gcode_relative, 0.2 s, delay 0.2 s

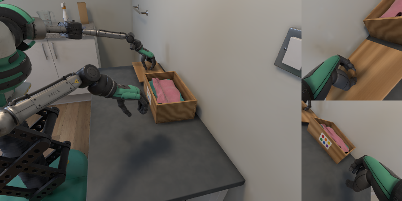R 523 -236 918, 20 -1 -98, 95 24 20, 28, tips 15 26 125, 21 68 125, 4 68 125, -12 69 122, -28 70 110. L 709 320 829, 4 1 -100, -97 26 -4, 15, tips 15 -32 123, 24 -62 125, 6 -63 125, -10 -43 56, -22 -41 51. Base. Camera 452 -741 1312, 21 80 -56, 97 -24 2

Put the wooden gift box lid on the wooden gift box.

T1 G91 G1 X0.0 Y0.0 Z0.0 A0.0 B0.0 C0.0 S27.3
T2 G91 G1 X0.5 Y0.0 Z-0.7 A0.0 B0.0 C0.0 S0.4
